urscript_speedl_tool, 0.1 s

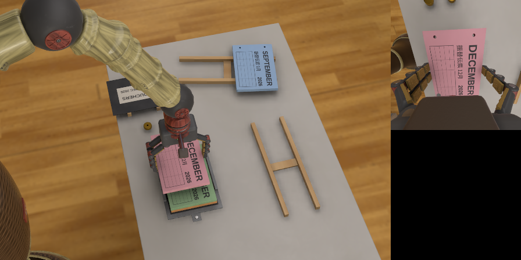R -56 1385 817, -1 100 0, 97 1 22, 127. Base. Camera 1455, -1 83 55, 100 1 0

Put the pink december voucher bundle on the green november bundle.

speedl(in_tool([-0.016, 0.002, 0.013, 0.00, 0.00, 0.00]), a=5)
rq_move(31)
set_base([0.000, 0.000, 0.00])
